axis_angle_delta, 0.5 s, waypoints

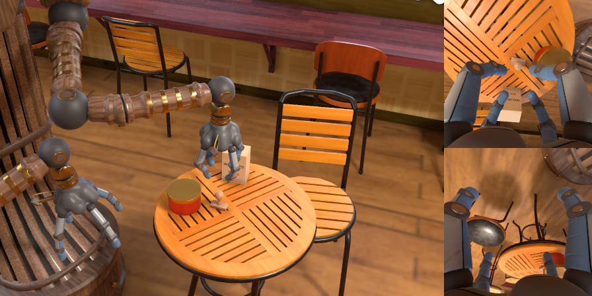R 496 -103 738, 18 10 -98, -1 99 10, 195, tips 0 -110 179, 109 0 179, 0 109 179, -109 0 179. L 670 284 811, 0 0 -100, -28 -96 0, 70, tips 0 44 179, 44 0 178, 0 -45 179, -45 0 179. Camera 1440 -724 1841, -48 64 -60, 79 61 1

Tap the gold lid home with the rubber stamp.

done
